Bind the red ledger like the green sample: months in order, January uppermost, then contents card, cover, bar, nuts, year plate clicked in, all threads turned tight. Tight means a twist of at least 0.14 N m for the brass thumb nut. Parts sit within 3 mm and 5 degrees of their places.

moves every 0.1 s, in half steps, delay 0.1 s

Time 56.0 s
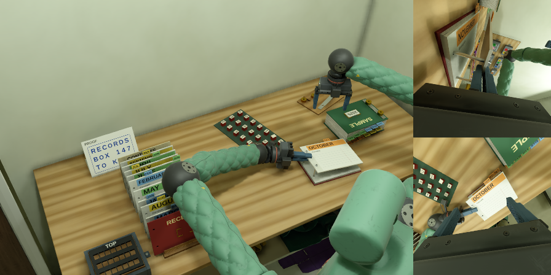C544 R619784583500600500600500491102e731768541 L605828560600510499510401504005e482761472

L499524497497500507500
L499520497498500506537
L500514496498500504500
hold
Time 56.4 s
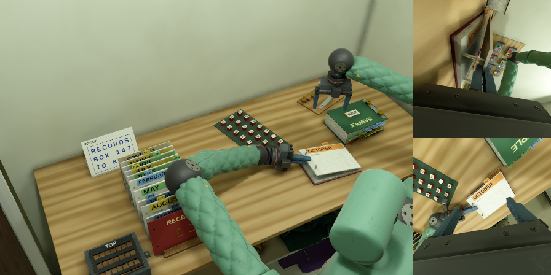C544 R619784583500600500600500491102e731768541 L604833560599514499514401506005e484759473

hold
hold
L501496498
hold
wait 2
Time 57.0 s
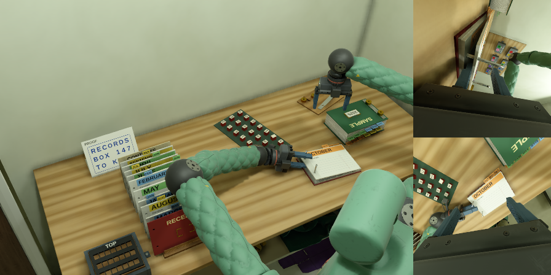C544 R619784583500600500600500491102e731768541 L604833560599515499515401506042e484759473

L479496489
L454492480502500501473
L428480476506500501500e464486476
L415466475510500502500
